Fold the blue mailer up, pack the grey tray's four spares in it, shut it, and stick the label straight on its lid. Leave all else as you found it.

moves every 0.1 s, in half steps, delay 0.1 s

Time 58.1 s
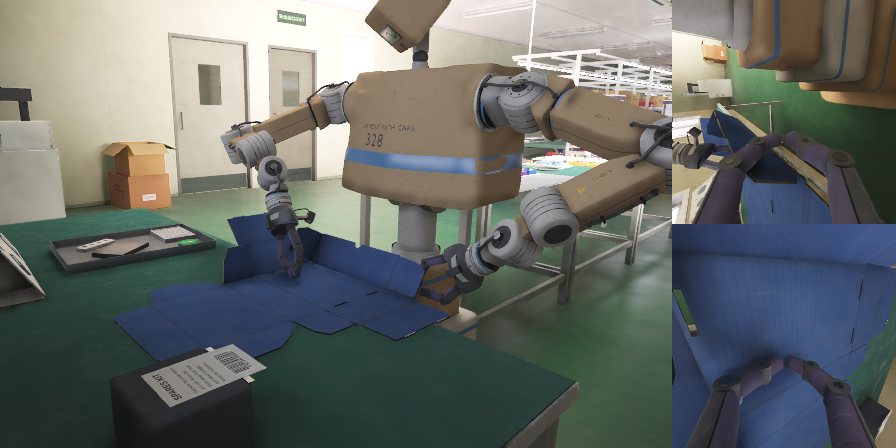C513 R478585497525585453548447430003t500491645i500511647e436522578 L544585477449557564540582459004t500510646i500490647e627514428

L457458475498500498500
L450462486
L444466501498500498500i500499500
Rt500480506 L443472513496500497500i500498500
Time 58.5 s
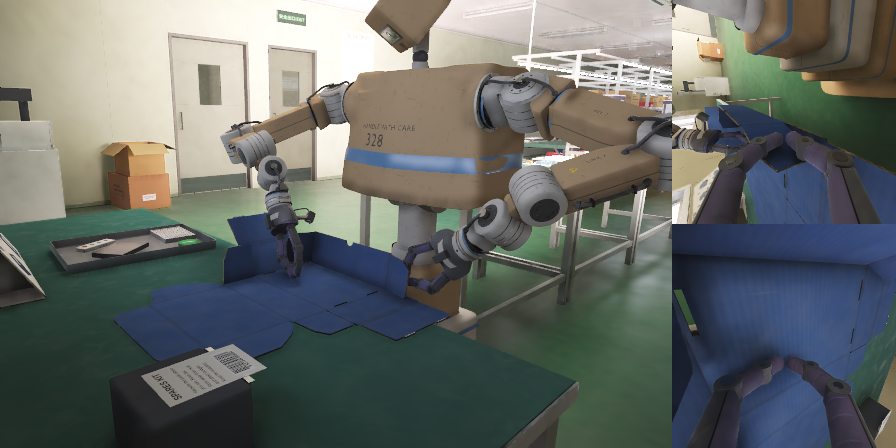C513 R478585497525585453548447430002t500491645i500511647e436522578 L536578471450559563541581458002t500510646i500491646e623513426

L445478525497502490500
L446484535498506486500i500496501
L451494542504510479500
L461502547509512473500i500495502
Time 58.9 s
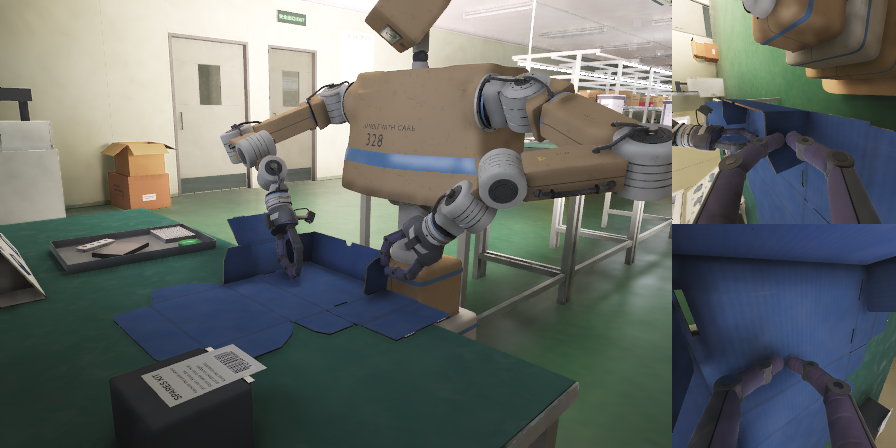C513 R478585497525585453548447430002t500491645i500511647e436522578 L525574475454563563545577455001t500510646i500493645e610517423

L474510548513514470500i500495502
L484516548513514470500
Rt500480505 L492524549511512476500i500496502
L498528549508510483500
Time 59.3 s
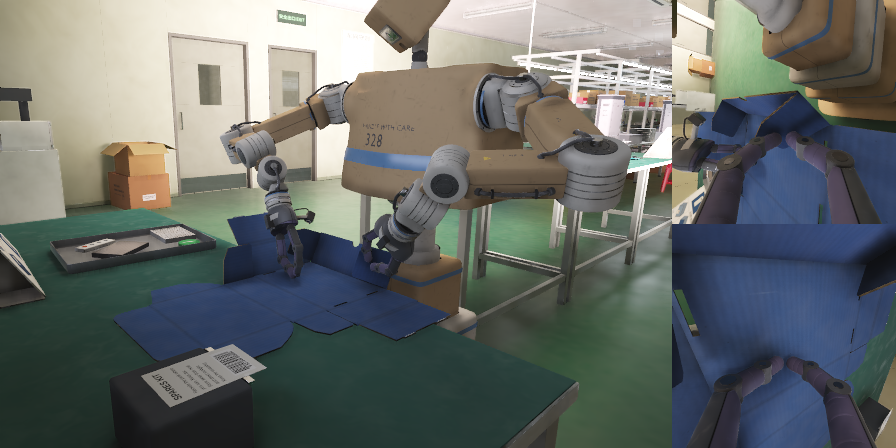C513 R478585497525585453548447430002t500491645i500511647e436522578 L519576484473565572555571457004t500510646i500489647e591521423

L502520534i500501500
L504506516i500503499
Rt500480506
Lt500502500
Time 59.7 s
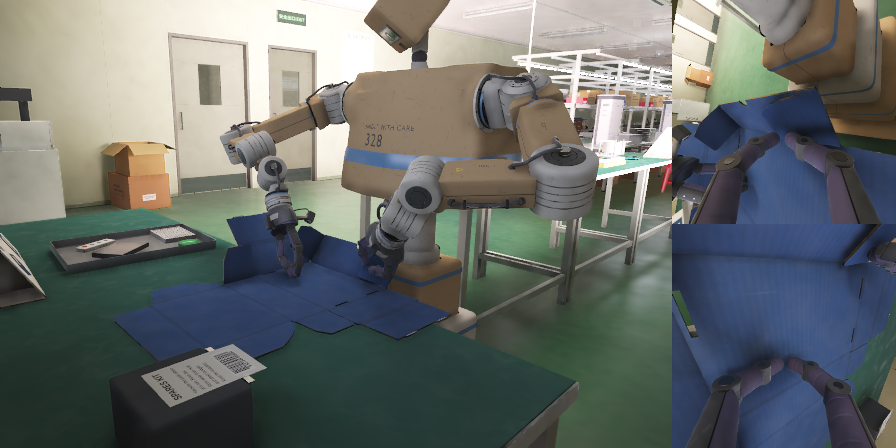C513 R478585497525585453548447430003t500491644i500511647e436522578 L519580491481563575559568457005t500509646i500488647e584524425

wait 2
Lt500502501
hold
Lt500502501
Rt500480507
hold
Lt500503501
L504488485497496506500
L507466457492490517500e552470482
